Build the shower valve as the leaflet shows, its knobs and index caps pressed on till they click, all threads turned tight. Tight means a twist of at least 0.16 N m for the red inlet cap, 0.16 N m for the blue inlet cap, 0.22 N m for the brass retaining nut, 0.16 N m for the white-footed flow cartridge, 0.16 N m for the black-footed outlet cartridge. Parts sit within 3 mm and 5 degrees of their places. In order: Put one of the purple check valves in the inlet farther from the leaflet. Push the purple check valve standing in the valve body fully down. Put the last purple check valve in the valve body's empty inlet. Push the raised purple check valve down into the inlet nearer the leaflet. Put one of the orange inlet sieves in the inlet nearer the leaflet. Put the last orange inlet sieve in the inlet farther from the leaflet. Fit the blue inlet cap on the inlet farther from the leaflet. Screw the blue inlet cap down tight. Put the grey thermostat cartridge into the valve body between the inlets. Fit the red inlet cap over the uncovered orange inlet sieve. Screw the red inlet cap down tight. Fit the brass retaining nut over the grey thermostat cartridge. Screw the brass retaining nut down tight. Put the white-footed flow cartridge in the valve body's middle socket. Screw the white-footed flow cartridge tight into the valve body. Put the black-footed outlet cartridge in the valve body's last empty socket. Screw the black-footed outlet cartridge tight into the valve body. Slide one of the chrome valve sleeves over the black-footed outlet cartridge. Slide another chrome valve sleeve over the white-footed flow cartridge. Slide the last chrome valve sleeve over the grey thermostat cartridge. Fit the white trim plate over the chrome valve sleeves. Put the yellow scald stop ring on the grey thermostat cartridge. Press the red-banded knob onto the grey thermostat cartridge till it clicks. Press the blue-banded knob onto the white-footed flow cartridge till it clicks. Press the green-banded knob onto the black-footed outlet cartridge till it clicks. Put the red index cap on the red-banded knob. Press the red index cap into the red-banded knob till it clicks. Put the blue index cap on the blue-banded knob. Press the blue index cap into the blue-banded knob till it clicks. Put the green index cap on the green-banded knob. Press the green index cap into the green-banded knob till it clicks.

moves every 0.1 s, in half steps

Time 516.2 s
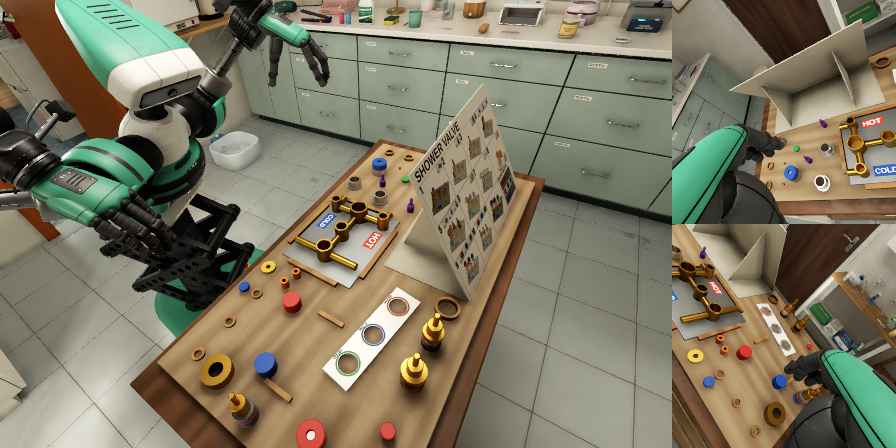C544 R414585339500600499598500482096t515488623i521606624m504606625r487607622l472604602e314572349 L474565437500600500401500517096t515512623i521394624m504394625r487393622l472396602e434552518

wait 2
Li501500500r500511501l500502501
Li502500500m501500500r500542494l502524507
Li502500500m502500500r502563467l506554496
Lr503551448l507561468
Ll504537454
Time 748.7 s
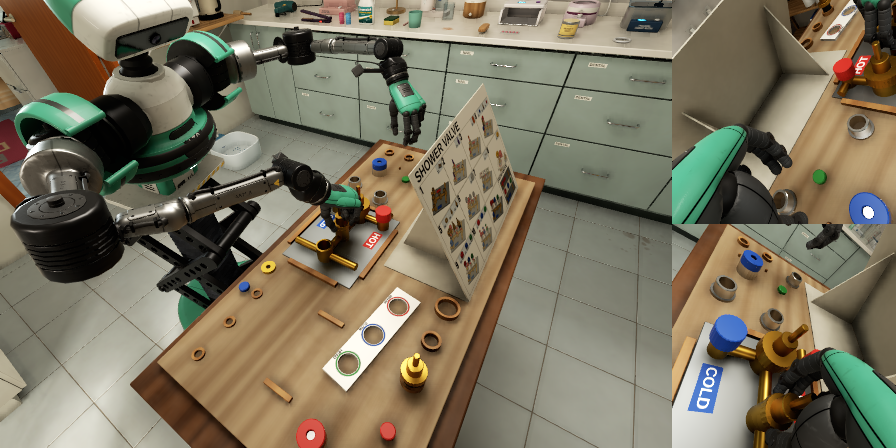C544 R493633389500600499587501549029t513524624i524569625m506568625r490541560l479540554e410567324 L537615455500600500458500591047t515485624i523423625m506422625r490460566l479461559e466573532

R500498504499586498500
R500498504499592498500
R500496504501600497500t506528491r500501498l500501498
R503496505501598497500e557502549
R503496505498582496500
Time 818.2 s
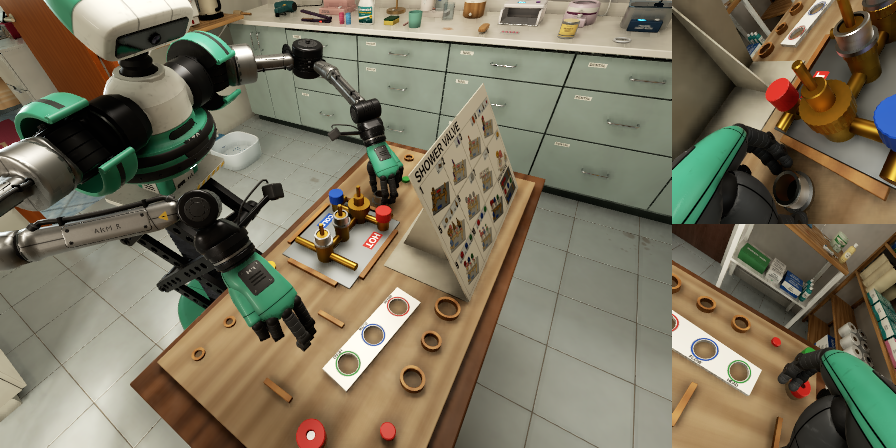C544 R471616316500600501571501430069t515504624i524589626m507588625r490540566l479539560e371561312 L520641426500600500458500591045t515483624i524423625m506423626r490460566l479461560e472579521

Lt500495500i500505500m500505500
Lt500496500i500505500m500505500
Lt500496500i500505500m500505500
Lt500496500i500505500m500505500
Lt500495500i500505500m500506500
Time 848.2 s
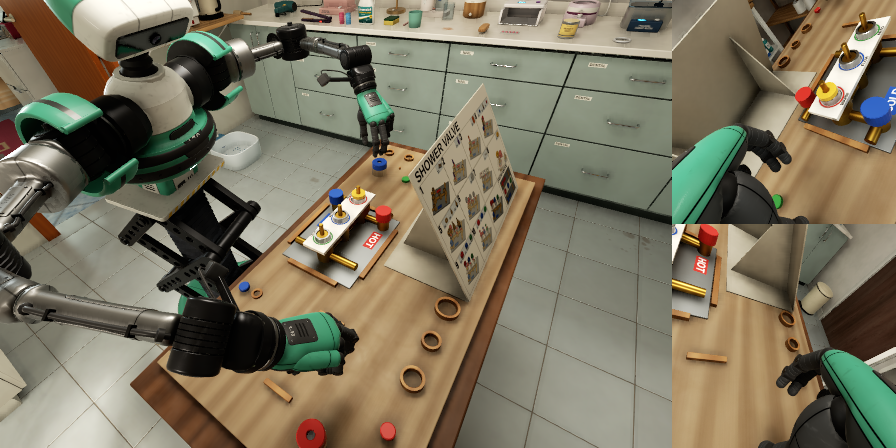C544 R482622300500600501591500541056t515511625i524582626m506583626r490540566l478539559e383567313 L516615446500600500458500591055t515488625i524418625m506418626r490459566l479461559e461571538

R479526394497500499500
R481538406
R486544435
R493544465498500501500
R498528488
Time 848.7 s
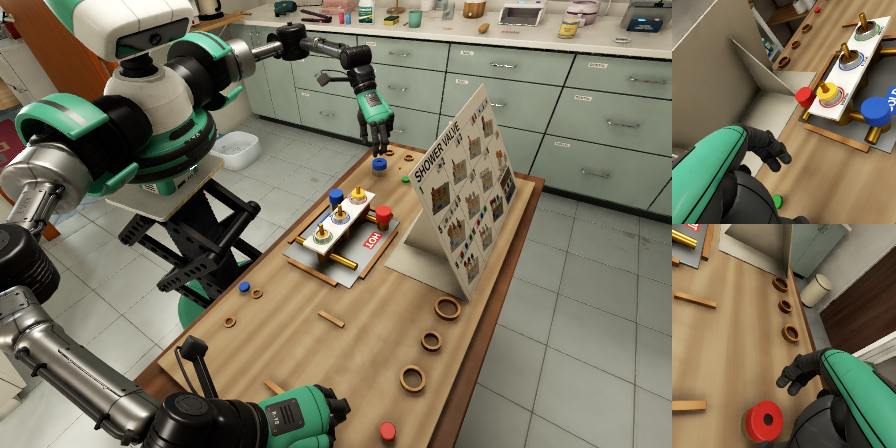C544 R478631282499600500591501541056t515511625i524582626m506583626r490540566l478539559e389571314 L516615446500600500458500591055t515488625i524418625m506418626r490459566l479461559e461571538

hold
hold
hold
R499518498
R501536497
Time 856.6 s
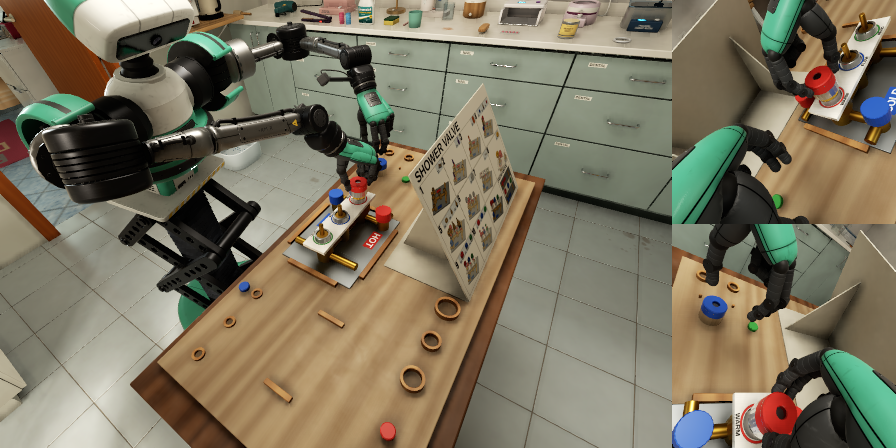C544 R505617406502600500591498541035t515520624i526569625m509570625r490543556l478542551e423550339 L516615446500600500458500591055t515488625i524418625m506418626r490459566l479461559e461571538

Rt506550477i495476491m496475489 L502502504
R498504501t502526493i497488497m498488496 L508514516
R498506501499498503500t500499500i499500500m501500500 L517530532
Ri500501500m501501500 L523546544
R499508498499498503500t501499500i500501500m501501500 L527552551
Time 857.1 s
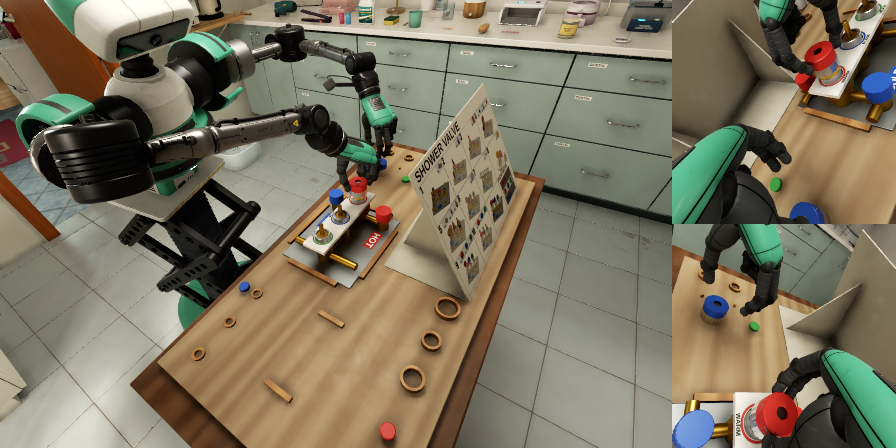C544 R505617406501600500591499542039t514517625i526571625m509572625r490543556l478542551e423550339 L520622453500600500458500591055t515488625i524418625m506418626r490459566l479461559e459572540

R497506499t501499500i500502500m501502500 L522550543
R497498499t501498500i500503500m501502500 L515540528
R497472499500498500500t500493500i499509500m499508500r500498503l500500502 L506522512
R499444494t500492500i499512500m499513500r500498506l501498505
R491432462t500495500i498508500m497510500r500498506l500499503 L500498500
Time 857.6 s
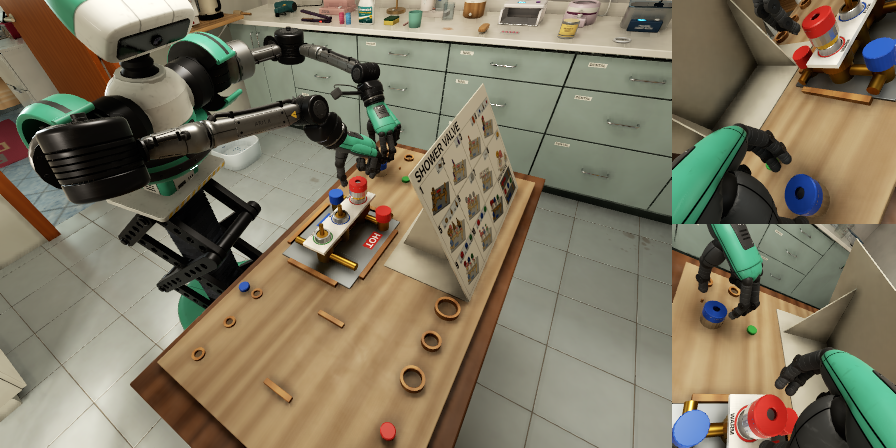C544 R505610405500600500590500543057t515510625i525582625m509583626r490541560l478540555e422549338 L522629459500600500458500591055t515488625i524418625m506418626r490459566l479461559e457575542

R484442425t500499500i499503500m498503500r500500503l501497504e451486458
R479468394i499499500m498498500r500500502l501498503e436500443
R477494379t500501500m499497500r500500502l501499504e435520439
R476508375r500500502l500500502e432526443
R474518376498502501500r500500502e437530452
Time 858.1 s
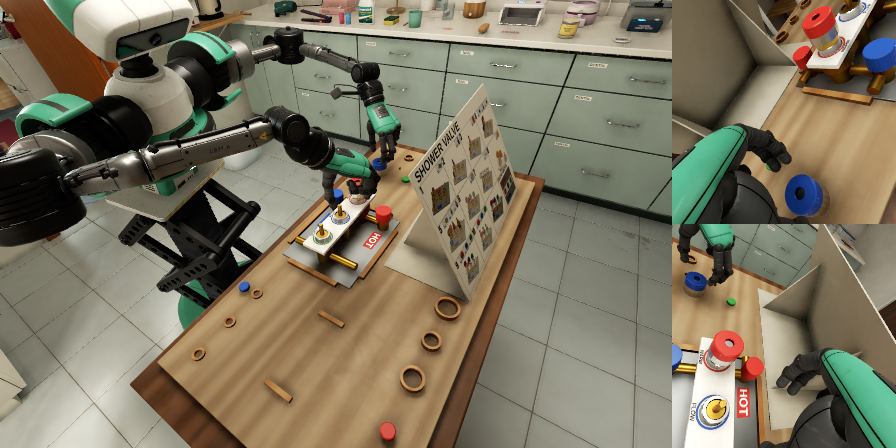C544 R499606375501600500591499542057t515511625i524582625m506583626r490540564l479539559e406551324 L522629459500600500458500591055t515488625i524418625m506418626r490459566l479461559e457574542

R475518378r500500502e438532458
R475518378l500501501e441530465
R476516377e445528472
R476516375e448524478
R476518375
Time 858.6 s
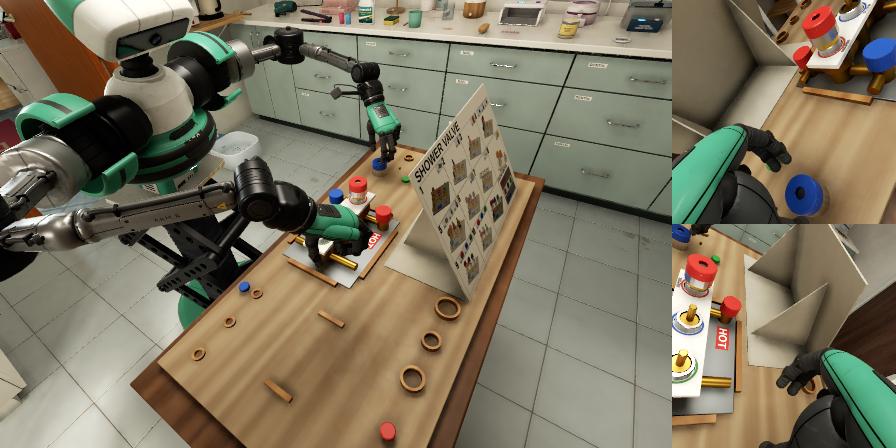C544 R492611342500600499591500542057t515511625i524582625m506583626r490540566l478539560e390558315 L522629459500600500458500591055t515488625i524418625m506418626r490459566l479461559e457574542

R476516377
R476518377
R476516380
R479514394500502500500e487512496
R482512414e495504498
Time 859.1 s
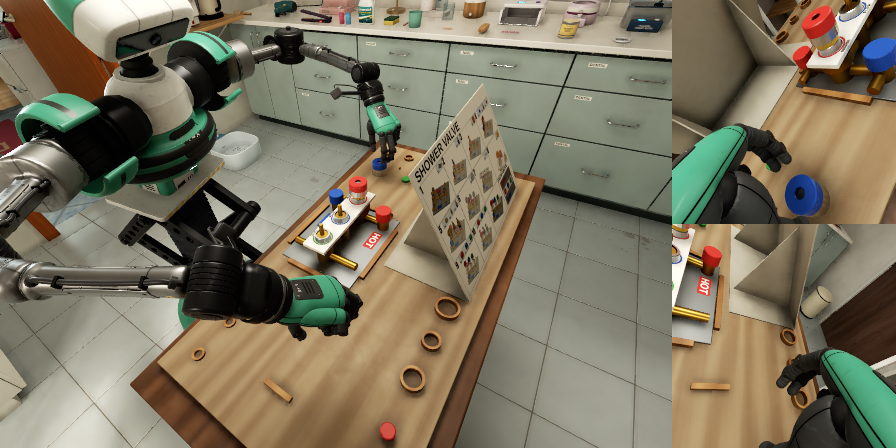C544 R485615311500600500591500541057t515511625i524582625m506583626r490540566l478539560e382564313 L522629459500600500458500591055t515488625i524418625m506418626r490459566l479461559e457574542

R490506451
hold
hold
R501498502
L500504500
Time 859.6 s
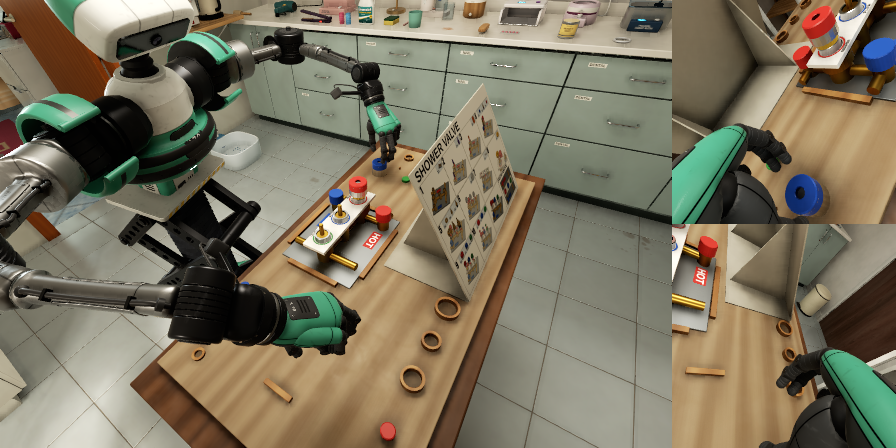C544 R484616307500600499591500541057t515511625i524582625m506583626r490540566l478539560e382565313 L522629459500600500458500591055t515488625i524418625m506418626r490459566l479461559e457575542

L500520500
L500536500
L498536501
L498526501
L500514500
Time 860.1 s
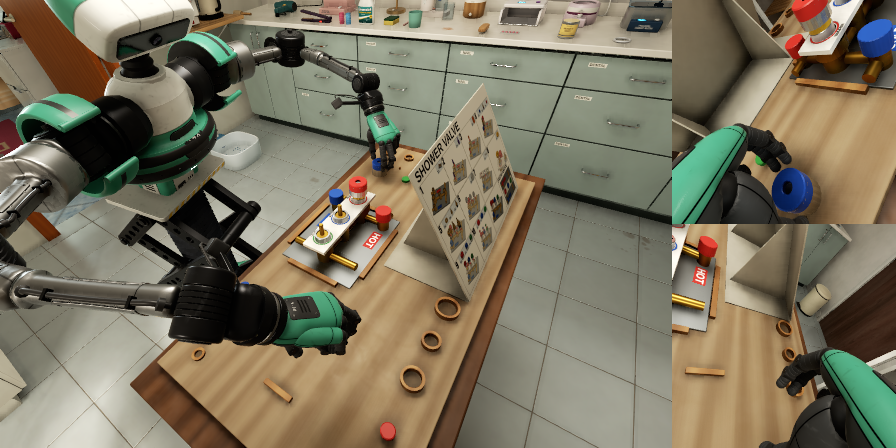C544 R484616307500600499591500541057t515511625i524582625m506583626r490540566l478539560e382564313 L522637459500600500458500591055t515488625i524418625m506418626r490459566l479461559e457576542

L500504500
hold
hold
Lt500494500i500505500m500505500
hold
Li500505500m500505500
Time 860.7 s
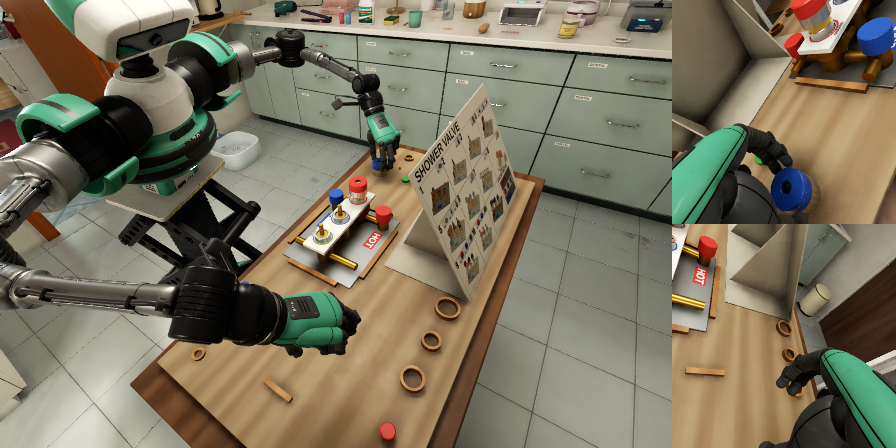C544 R484616307500600499591500541057t515511625i524582625m506583626r490540566l478539560e382564313 L522637459500600500458500591046t515484625i524422625m506422626r490459566l479461559e457576541

Lt500496500i500505500m500506500
Lt500496500i500505500m500506500
Lt500496500i500505500m500506500
Lt500500499i500505500m500501500
Lt500495499i499502500m500503499
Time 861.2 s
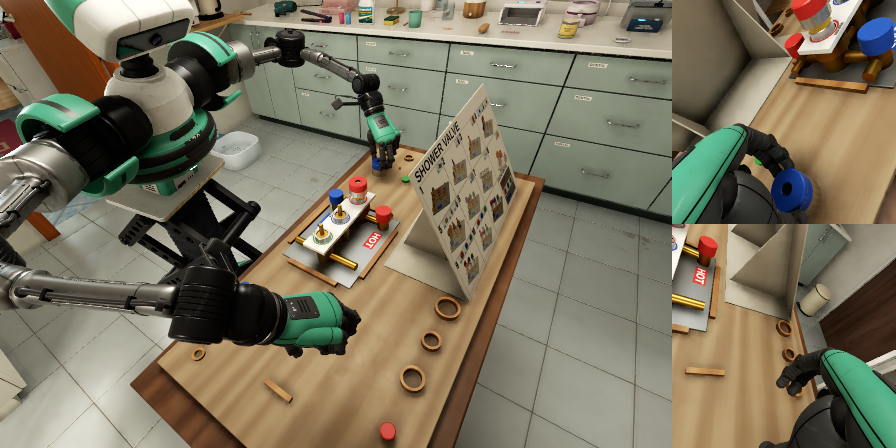C544 R484616307500600499591500541057t515511625i524582625m506583626r490540566l478539560e382564313 L523637459500600500458500591040t515482625i524428626m506427626r490459566l479461559e457576541

Lt501484497i499505499m500507497r500500498l500499498
Lt502474494i499509498m500511496r500500497l501500497
L500488500500498500500t502472493i499512497m500513496l501499497
L499466498500496500500i499513497m499514496r500500497l501499497
L496438493500496500500r500500497
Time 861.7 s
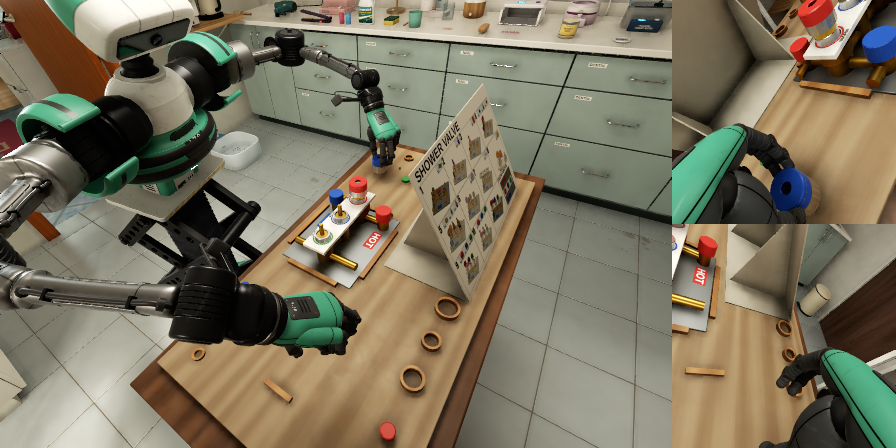C544 R484616307500600499591500541057t515511625i524582625m506583626r490540566l478539560e382565313 L522632459500600500456500590037t515480624i524429625m506428626r490459562l479460555e457576542

L492412484m499514495l500500498
L486400469r500500497l500500498e508472494
L478402448
L467416427r500499497l500499498
L459440409
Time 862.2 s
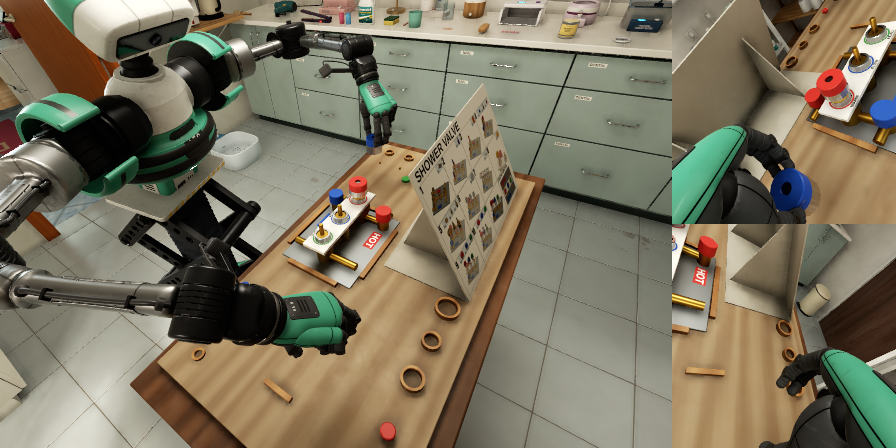C544 R484616307500600499591500541057t515511625i524582625m506583626r490540566l478539560e382564313 L518610448500600500456500590036t515480624i524429625m506428625r490459559l479460553e461570538

L454460395500502500500
L453472392t503473493i498512497r499499498l500499499e545480438
L452478390e544480432
L452480390500502500500e542480424
L452482390e538478417
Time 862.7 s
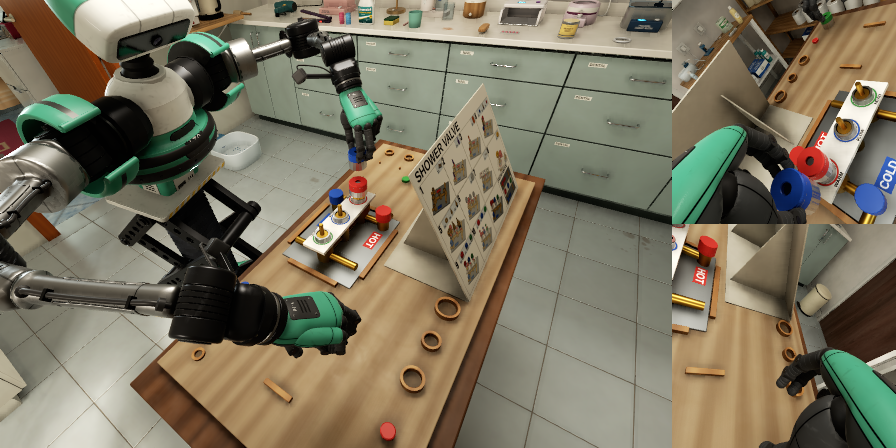C544 R484616307500600499591500541057t515511625i524582625m506583626r490540566l478539560e382565313 L504602416500600501457499590037t515480624i524429625m506428625r490458556l478458551e472565521

L452484390
L454496398
L459510409
L468524431497502499500
L481532460
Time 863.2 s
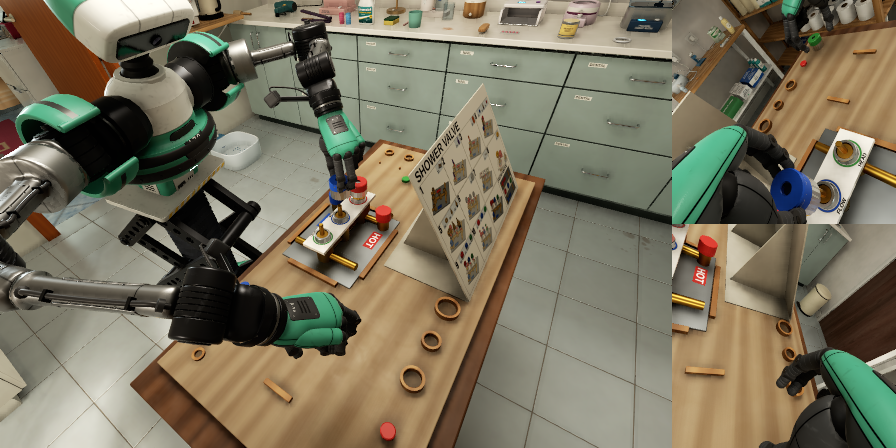C544 R484616307500600499591500541057t515511625i524582625m506583626r490540566l478539560e382565313 L494604392500600500458500591037t515480624i524429625m506428625r490458556l478458551e479563500

L492528484e502504487
L498514496
L500502500500500500500
hold
hold
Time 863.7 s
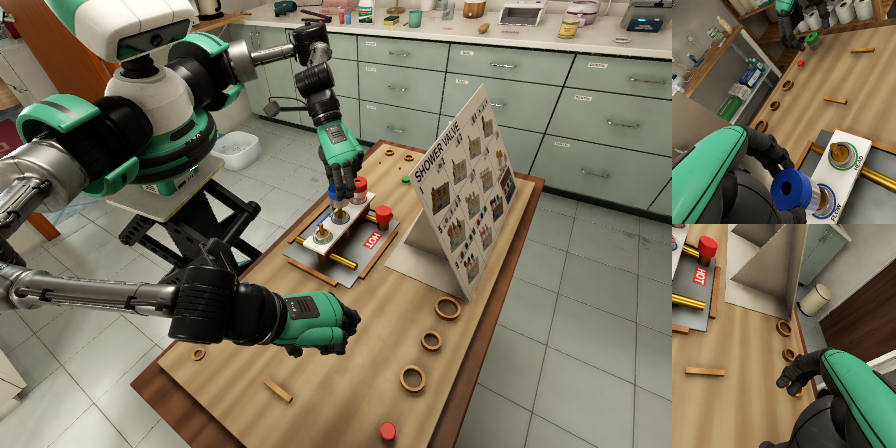C544 R484616307500600499591500541057t515511625i524582625m506583626r490540566l478539560e382565313 L493607391500600500458500591037t515480624i524429625m506428625r490458556l478458551e479564498

L500500500t503461485i498519494m500519493r500499500
L499504498497500499500t505451478i497524492m500524490
L499510498t505451477i497525491m500525489
L500516500t506450476i497526491m499526489
L500522500
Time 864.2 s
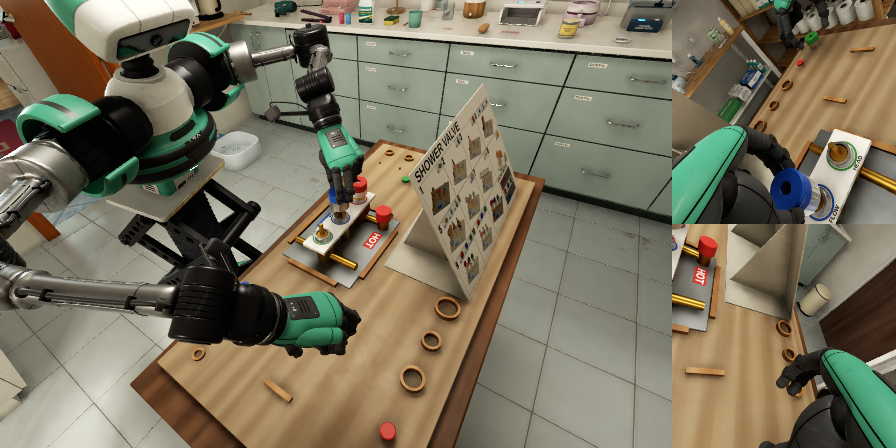C544 R484616307500600499591500541057t515511625i524582625m506583626r490540566l478539560e382565313 L494610391500600499458501591035t514479624i525430625m508428625r490457556l478458551e479565498

L498526501
L498534501
L502530499
L501524502
L498522505t510450476m498527488
